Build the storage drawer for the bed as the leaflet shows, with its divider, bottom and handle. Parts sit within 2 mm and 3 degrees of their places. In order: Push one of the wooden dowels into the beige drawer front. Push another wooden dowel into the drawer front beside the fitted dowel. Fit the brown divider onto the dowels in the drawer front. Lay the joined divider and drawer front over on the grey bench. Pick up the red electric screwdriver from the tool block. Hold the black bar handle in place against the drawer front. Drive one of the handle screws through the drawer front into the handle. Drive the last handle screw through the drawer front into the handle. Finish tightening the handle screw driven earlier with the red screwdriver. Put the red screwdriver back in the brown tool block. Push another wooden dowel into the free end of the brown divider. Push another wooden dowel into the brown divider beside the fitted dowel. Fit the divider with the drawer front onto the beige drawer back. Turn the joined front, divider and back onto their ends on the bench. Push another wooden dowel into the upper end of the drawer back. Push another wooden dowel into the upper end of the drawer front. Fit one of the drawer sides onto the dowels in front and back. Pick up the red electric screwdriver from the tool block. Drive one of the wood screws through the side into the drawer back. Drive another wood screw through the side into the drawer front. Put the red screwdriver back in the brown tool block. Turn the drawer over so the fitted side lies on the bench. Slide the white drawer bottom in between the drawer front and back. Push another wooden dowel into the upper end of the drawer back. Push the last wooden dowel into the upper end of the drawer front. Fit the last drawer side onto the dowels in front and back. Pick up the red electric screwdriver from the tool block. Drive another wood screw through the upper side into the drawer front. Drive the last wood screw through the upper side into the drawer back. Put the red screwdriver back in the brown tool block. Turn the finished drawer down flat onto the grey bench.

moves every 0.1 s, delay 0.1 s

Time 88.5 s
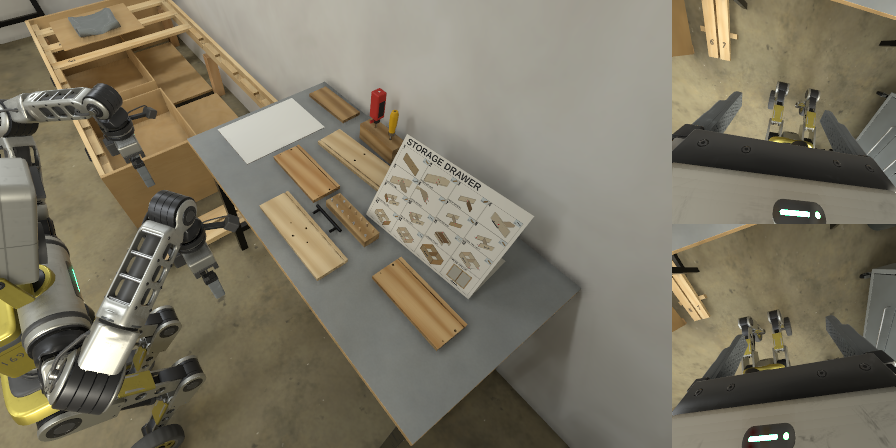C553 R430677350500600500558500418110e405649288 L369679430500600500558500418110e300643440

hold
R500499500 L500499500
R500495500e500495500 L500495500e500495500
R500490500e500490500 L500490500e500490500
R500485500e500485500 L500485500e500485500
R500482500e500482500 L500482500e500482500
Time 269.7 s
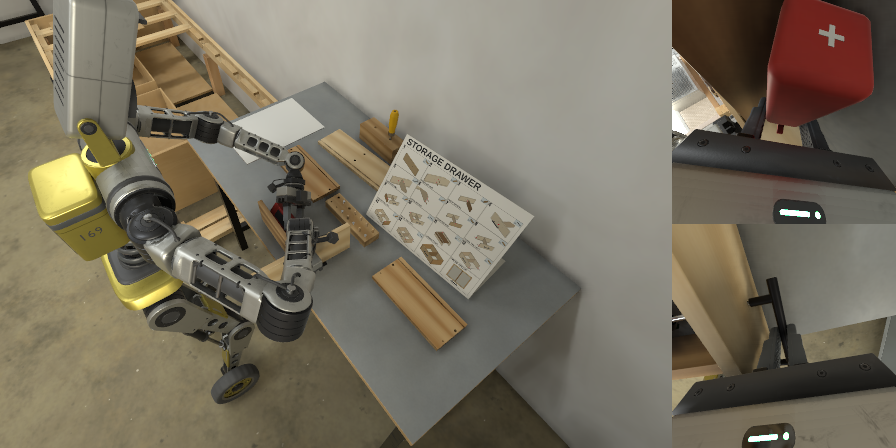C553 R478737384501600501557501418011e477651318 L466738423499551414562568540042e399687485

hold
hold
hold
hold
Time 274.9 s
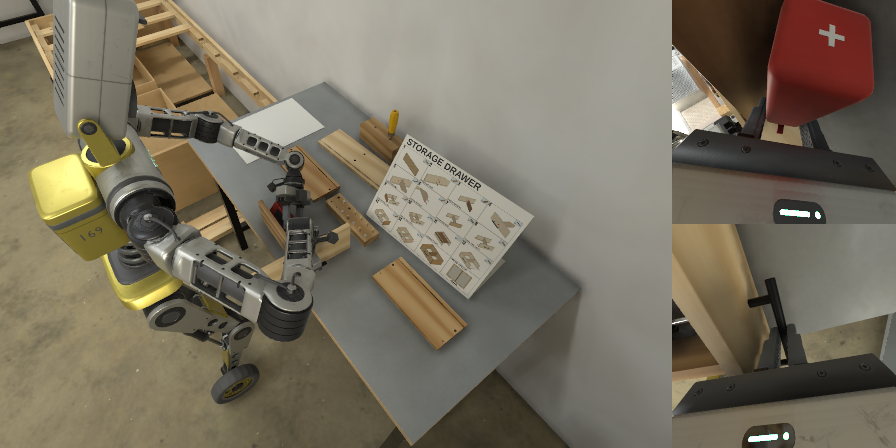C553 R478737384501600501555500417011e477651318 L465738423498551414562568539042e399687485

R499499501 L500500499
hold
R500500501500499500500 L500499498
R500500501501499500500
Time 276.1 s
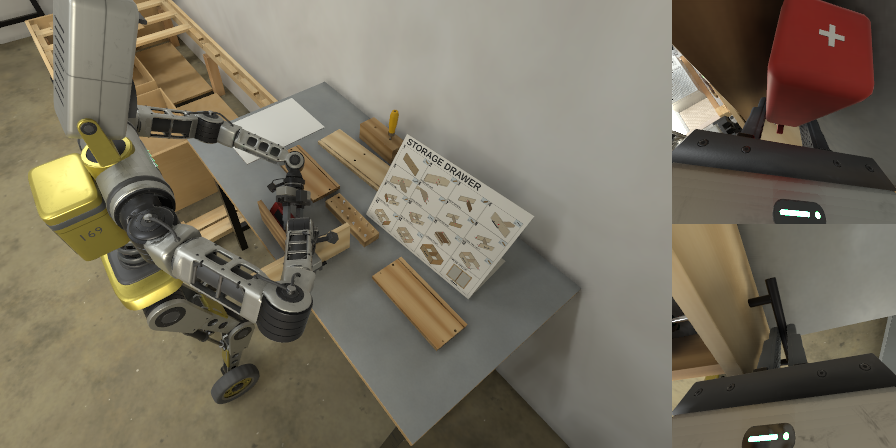C553 R478737384501600501557501418011e477652318 L465738423498551414562568539042e399687485

hold
L502497494499499500500
R496499505
hold
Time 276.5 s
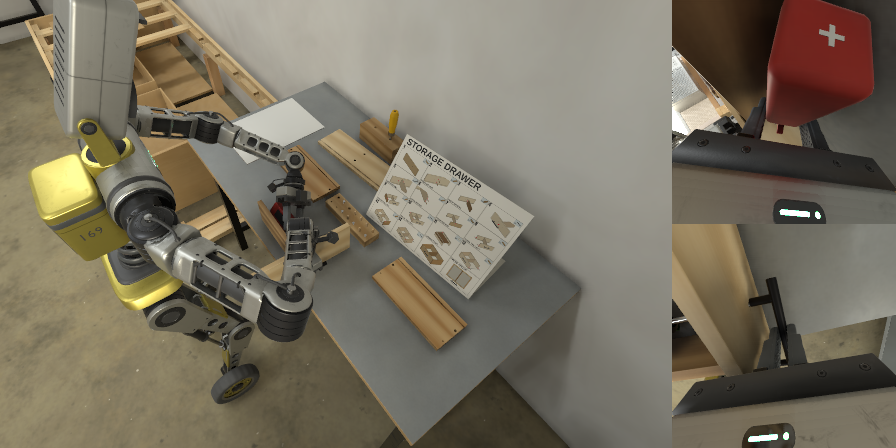C553 R478737384501600501557501418011e477651318 L465738423498551414562568539042e399687485

L503498494
hold
hold
hold
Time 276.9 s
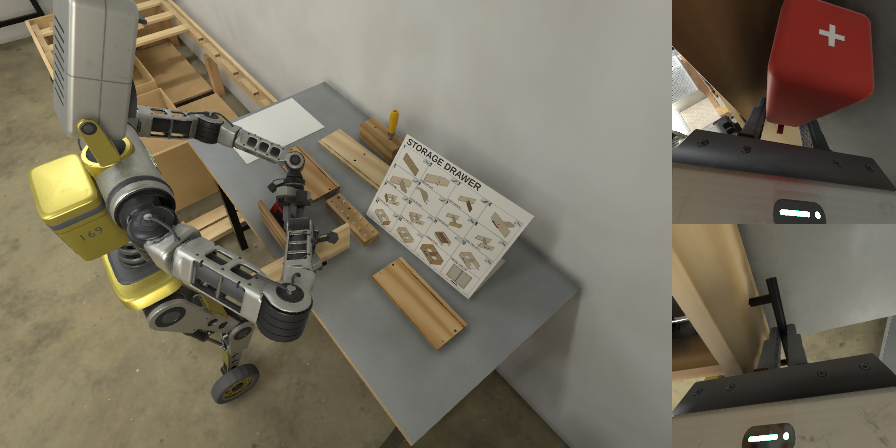C553 R478737384501600502557501418011e477652318 L465738423498551414562568539042e399687484

hold
hold
hold
hold
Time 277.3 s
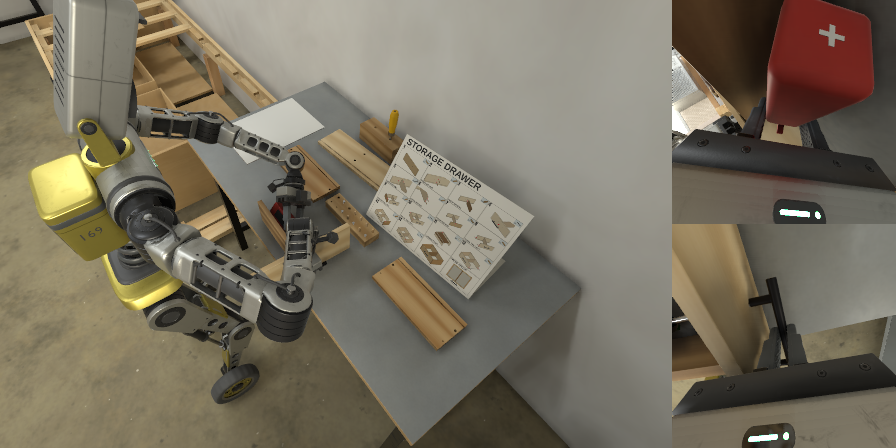C553 R478737384501600501557501418011e477652318 L465738423498551414562568539042e399687484

hold
hold
hold
hold
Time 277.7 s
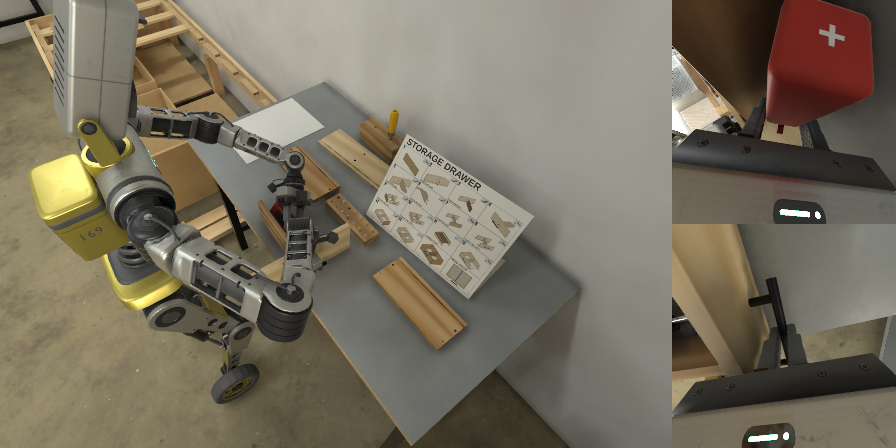C553 R478737384501600501557501418011e477652318 L465738423499551414562568539042e399687485

hold
hold
hold
hold
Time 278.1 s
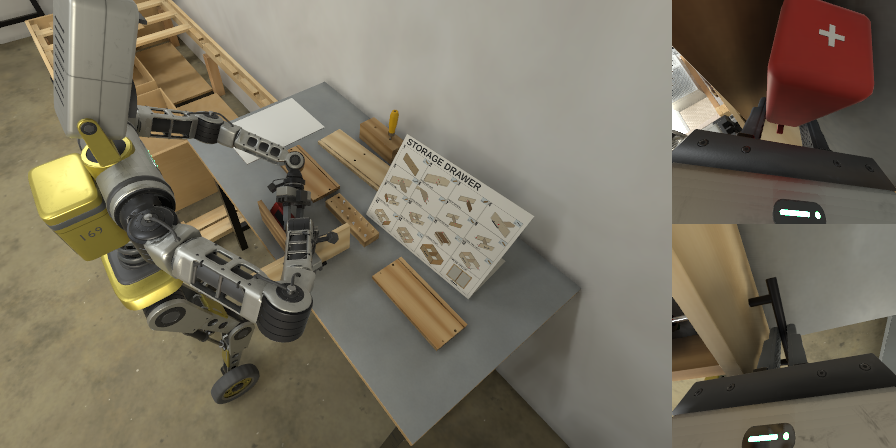C553 R478737384501600501557501418011e477652318 L465738423499551414562568539042e399687485

hold
hold
hold
hold
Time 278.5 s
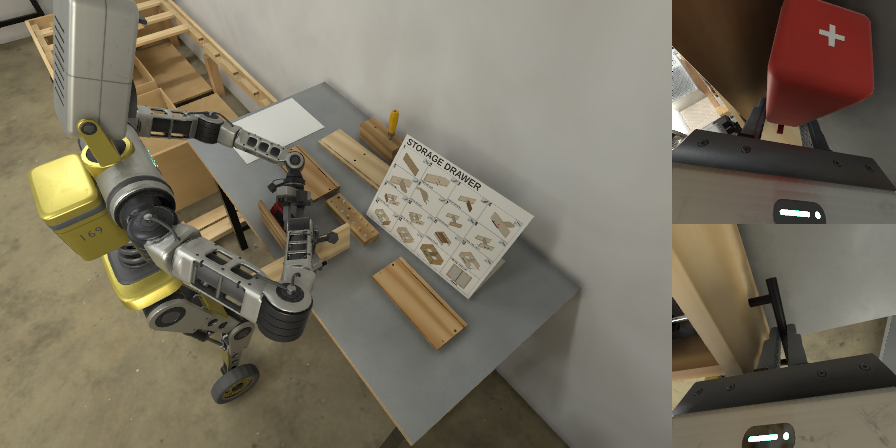C553 R478737384501600501557501418011e477652318 L465738423499551414562568539042e399687485

hold
hold
hold
hold
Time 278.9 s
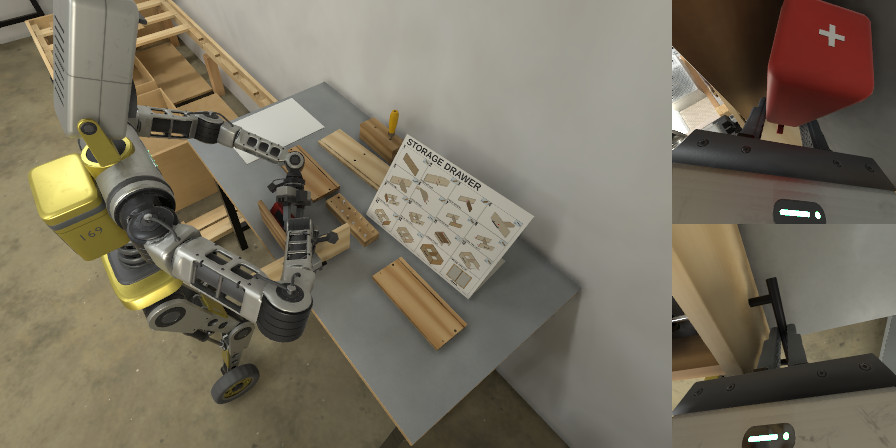C553 R478737384501600502557501418011e477652318 L465738423499551414562568540042e399687485

hold
hold
hold
hold
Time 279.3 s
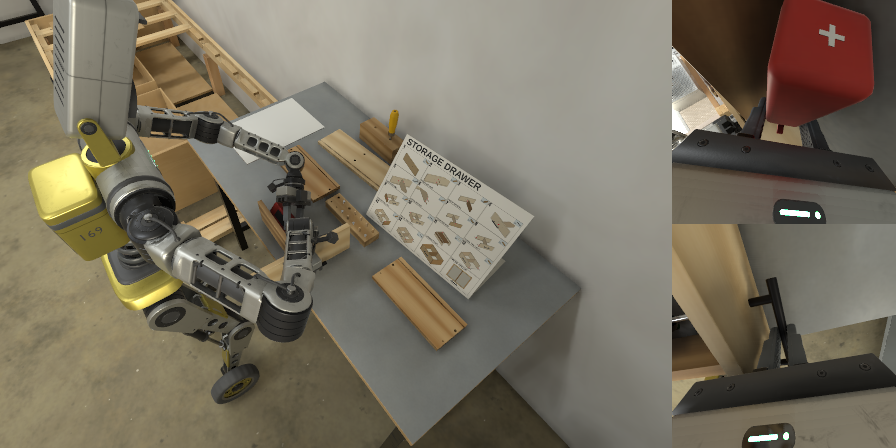C553 R478737384501600502557501418011e477652318 L465738423499551414562568540042e399687485

hold
hold
hold
hold
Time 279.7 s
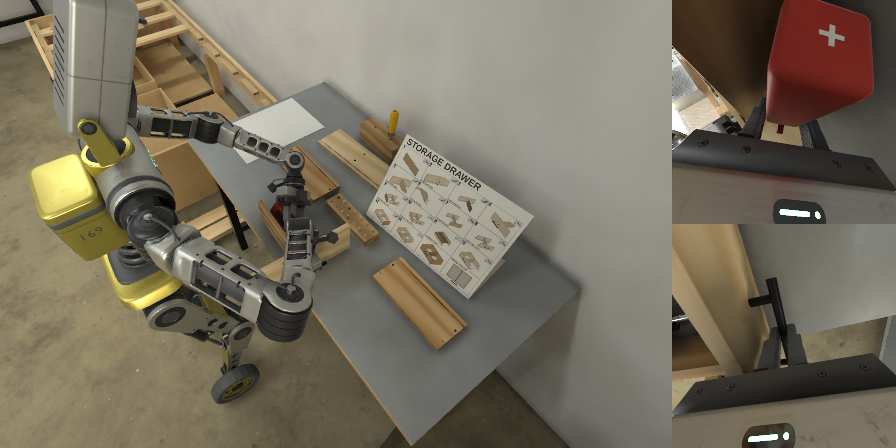C553 R478737384501600502557501418011e477652318 L465738423499551414562568540042e399687485

hold
hold
hold
hold
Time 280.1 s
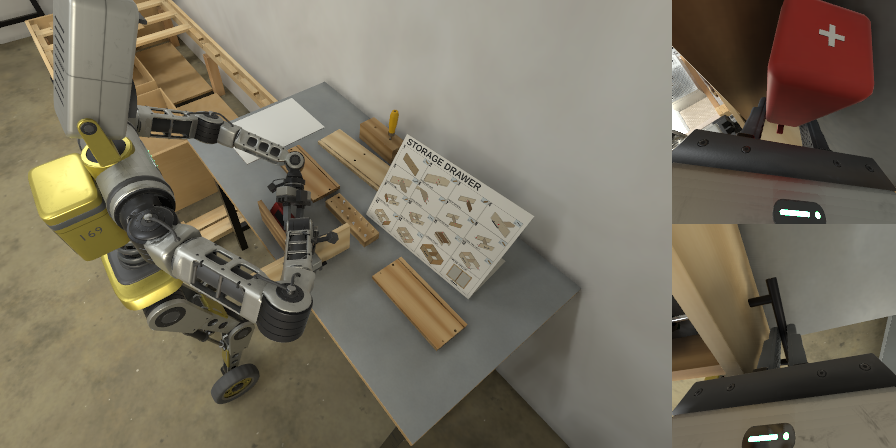C553 R478737384501600502557501418011e477652318 L465738423499551414562568540042e399687485

hold
hold
L501497493
R496499504
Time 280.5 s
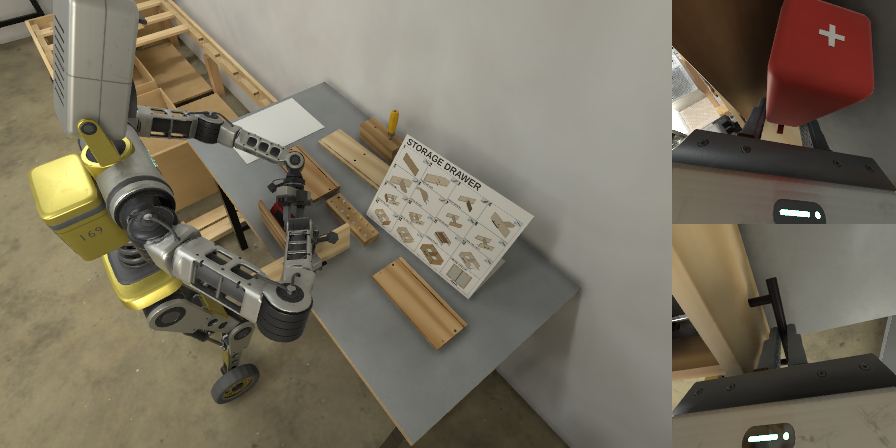C553 R478737384501600502557501418011e477652318 L465738423499551414562568540042e399687485

hold
R495499504 L501497493
Le502498499
hold
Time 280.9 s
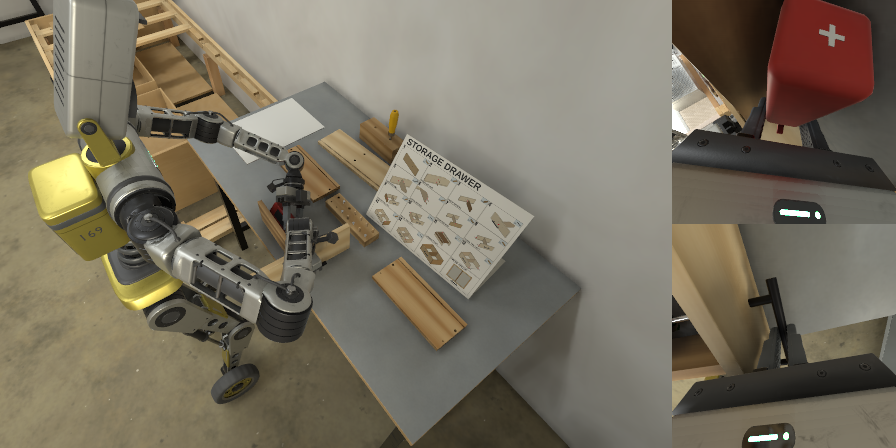C553 R478737384501600502557501418011e477652318 L465738423499551414561568540042e399686485

hold
hold
hold
hold
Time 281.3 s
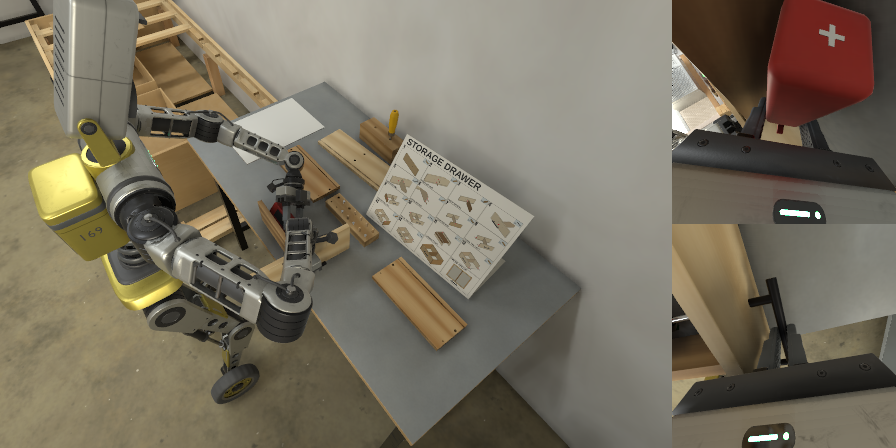C553 R478737384501600501557501418011e477652318 L465737423499551414562568540042e399686485

hold
hold
hold
hold
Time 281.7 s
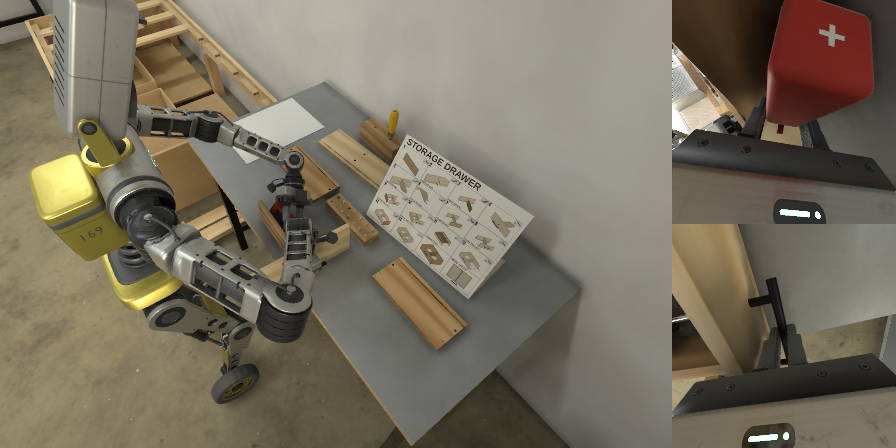C553 R478737384501600501557501418011e477652318 L465737423499551414562568540042e399686485

hold
hold
hold
hold
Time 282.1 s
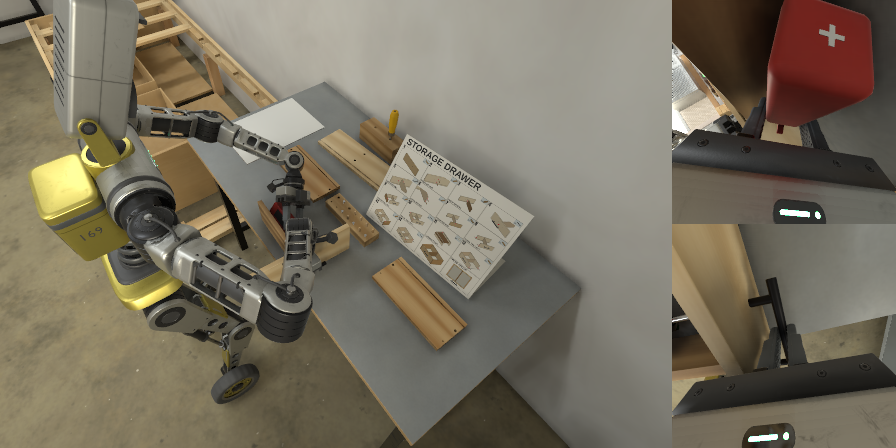C553 R478737384501600501557501418011e477652318 L465737423499551414562568540042e399686485

hold
hold
hold
hold
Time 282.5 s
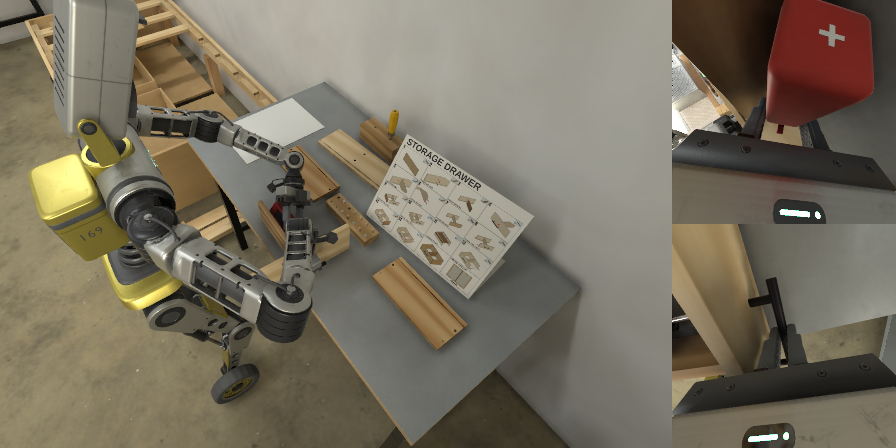C553 R478737384501600502557501418011e477652318 L465737423499551414562568539042e399686485

hold
hold
L501498493
hold
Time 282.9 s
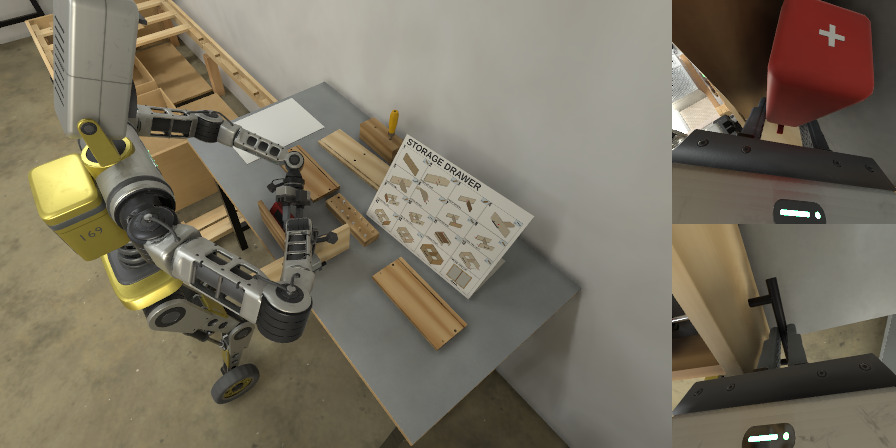C553 R478737384501600501557501418011e477652318 L465737423499551414562568540042e399686485

hold
L500498493
hold
hold
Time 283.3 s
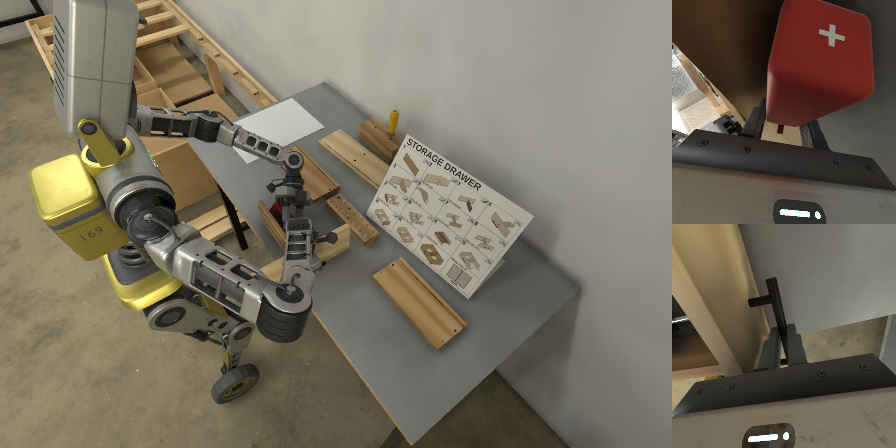C553 R478737384501600501557501418011e477652318 L465737422499551414562568540042e399686486

hold
hold
hold
hold
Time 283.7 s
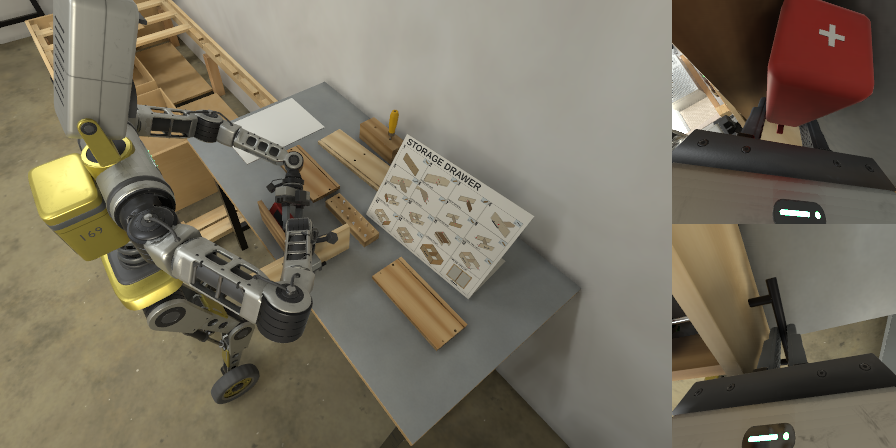C553 R478737384501600501557501418011e477652318 L465737422499551414562568539042e399686486

hold
hold
hold
hold
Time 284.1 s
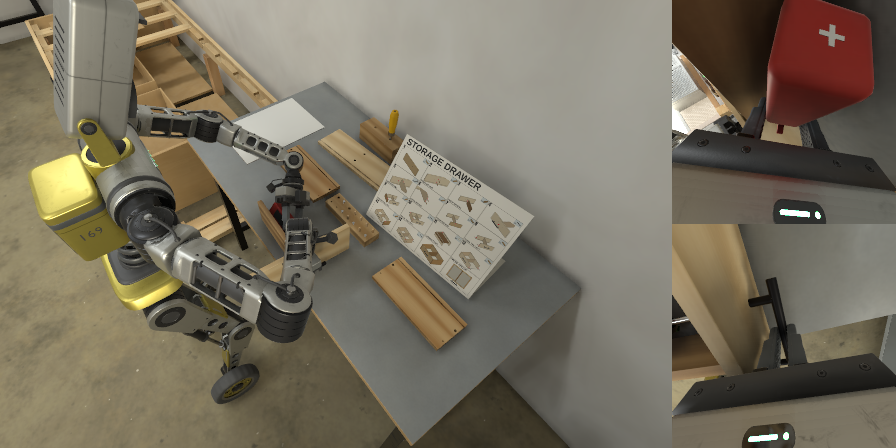C553 R478737384501600501557501418011e477652318 L465737422499551414562568539042e399686486

hold
hold
hold
hold
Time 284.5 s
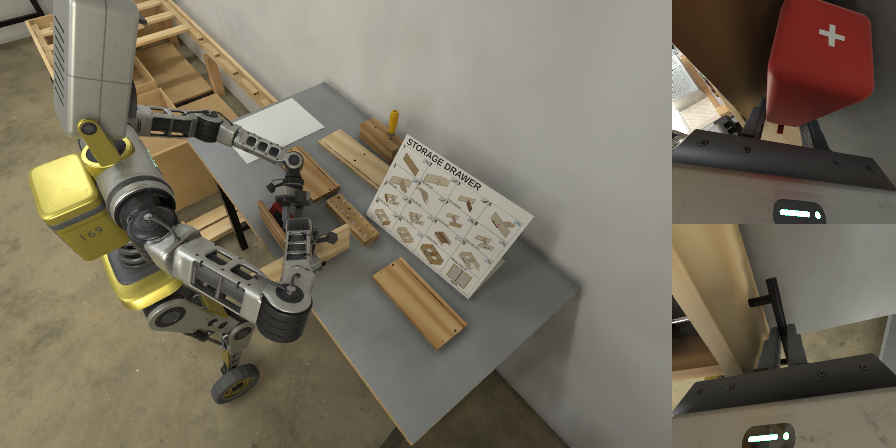C553 R478737384501600501557501418011e477652318 L465737422499551414562568539042e399686486

hold
hold
hold
hold
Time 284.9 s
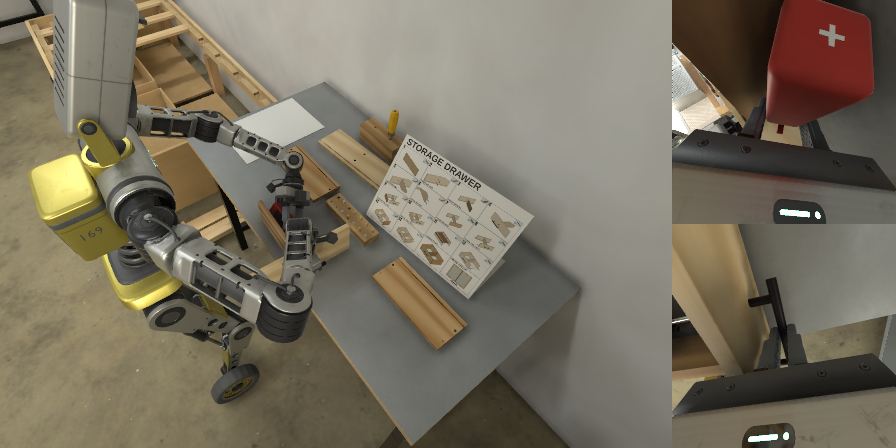C553 R478737384501600501557501418011e477652318 L465737422499551414562568539042e399686486

hold
R497499504
R497499503501498501500 L501499495
R498499503501499500500 L501499496
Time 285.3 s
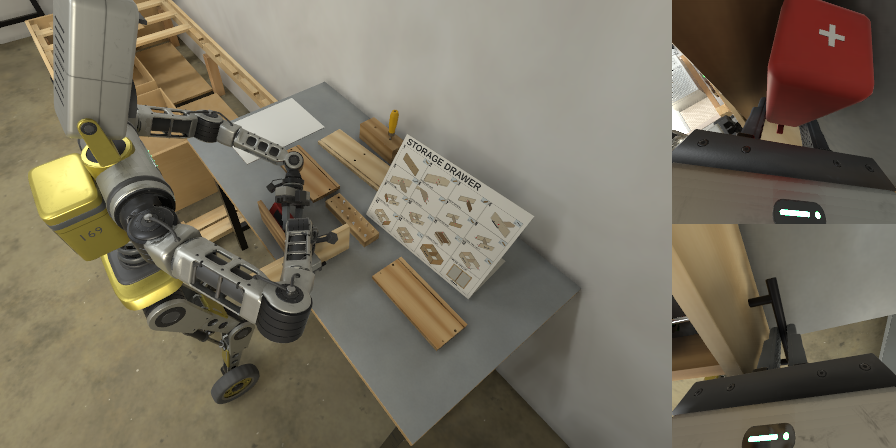C553 R478737384501600501557501418011e477652318 L465737422499551414562568539042e399686486

R498499502500500500500 L501499498
R499499501500500500500 L500499500500501500500
R499499500500501500500 L500499501
L499500501
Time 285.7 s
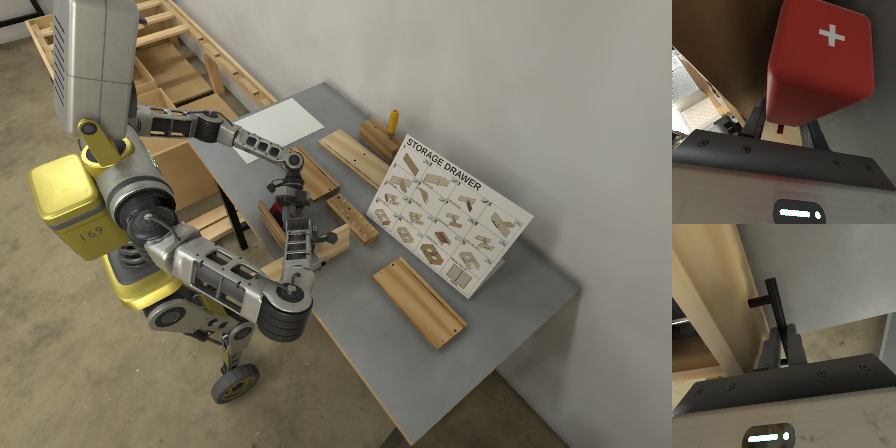C553 R478737384501600501555500417011e477652318 L465738422498551414562568539042e399686485

L499500502
R500500500
hold
hold
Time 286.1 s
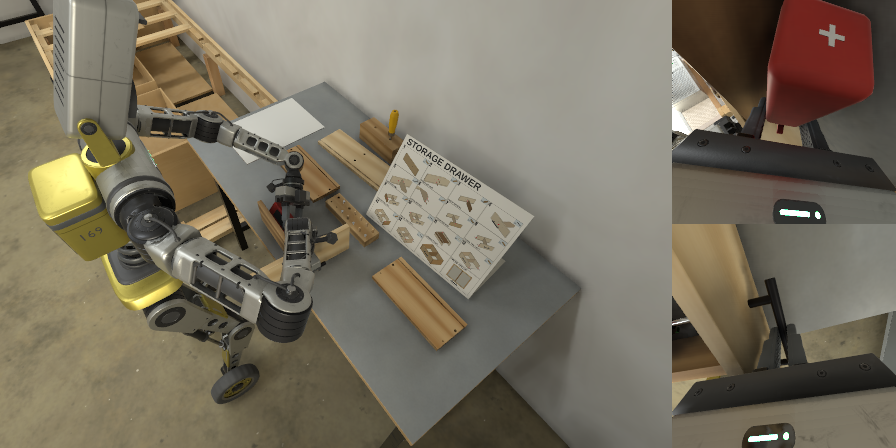C553 R478737384501600501555500417011e477652318 L464738423498550414562568539042e399686485

hold
hold
hold
R500500500500500501500 L501500500
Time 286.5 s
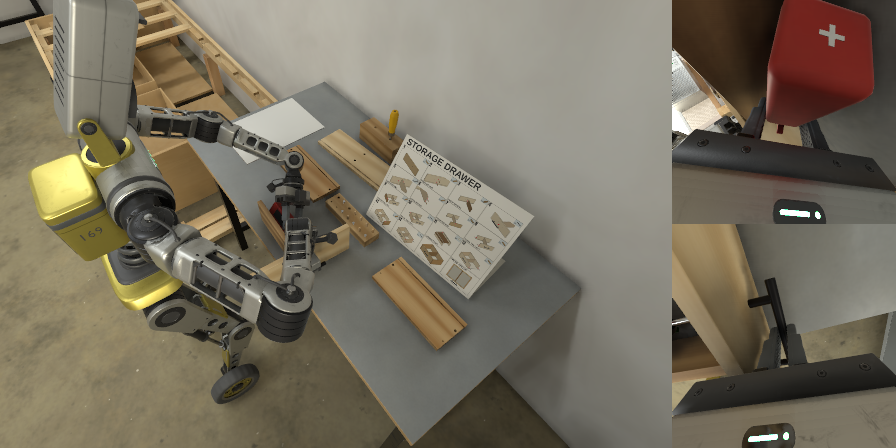C553 R478737384501600501555500417011e477652318 L464738423498551414562568539042e399686485

hold
hold
hold
hold
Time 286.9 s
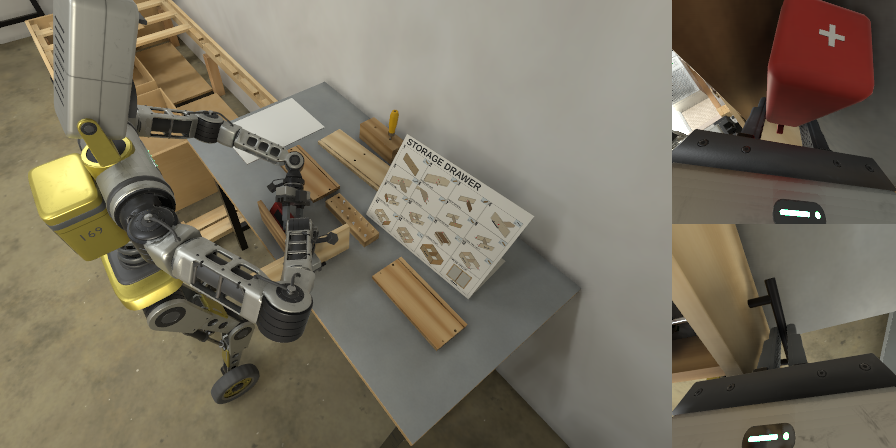C553 R478737384500600501555500417011e477652318 L465738423498551414562568539042e399686485

hold
L500499500
L500499499
hold
hold
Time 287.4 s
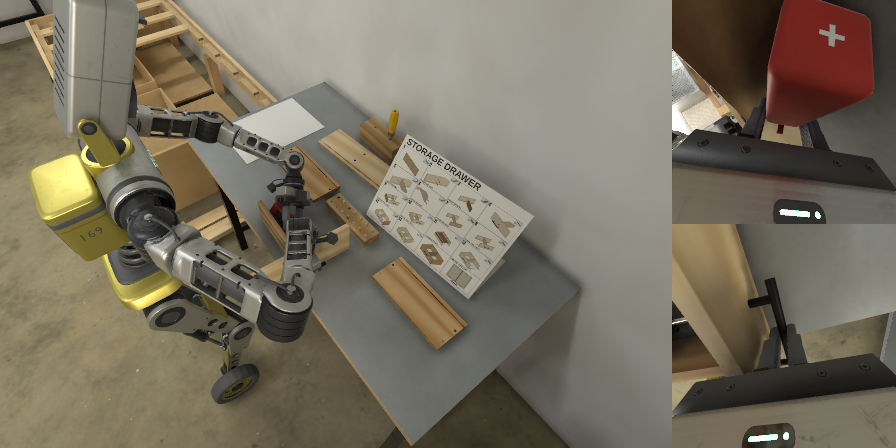C553 R478737384500600501555500417011e477652318 L465738423498551414562568539042e399686485

hold
R499499501500499500500
hold
R499499502501498500500 L501499499
L501499499500499500500
R498499502 L501499498
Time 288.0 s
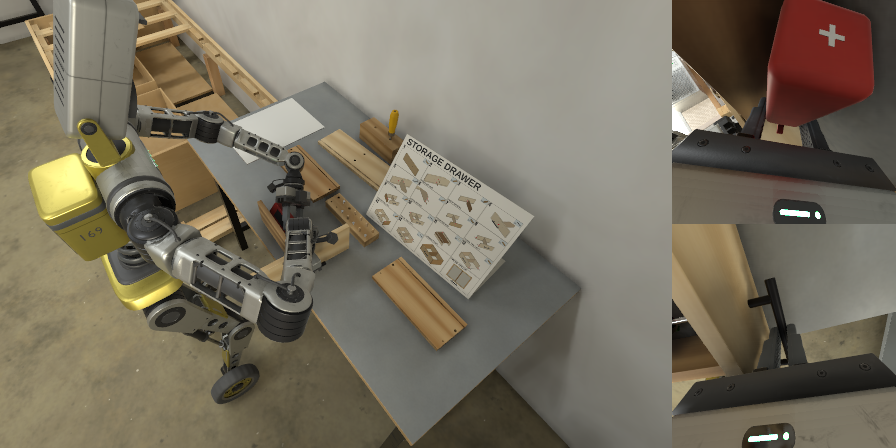C553 R478737384501600501556500417011e477652318 L465738423499551414562568539042e399686485

hold
hold
hold
R498499503501498501500 L501498497
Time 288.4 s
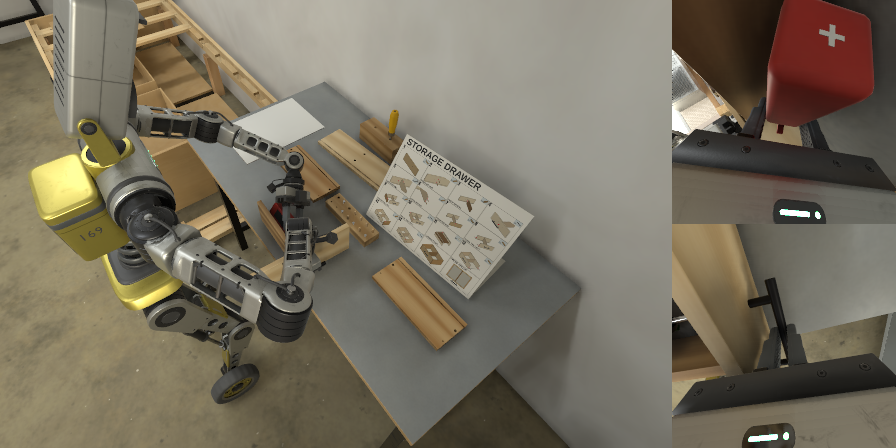C553 R478737384501600501556500417011e477652318 L465738423499551414562568539042e399686485

R497499504501497501500 L501498496
R497499504502496501500 L501498495
R496499505502495502500 L501498494
L502498493
R496499505502497501500
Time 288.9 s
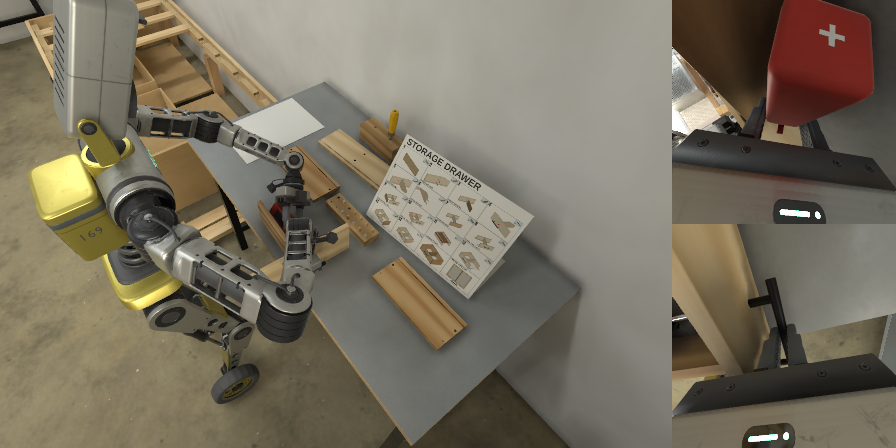C553 R477737384500600501558501418011e477652318 L465738422499551414562568540042e399686485

L502498494499499499500
L502498494
hold
hold
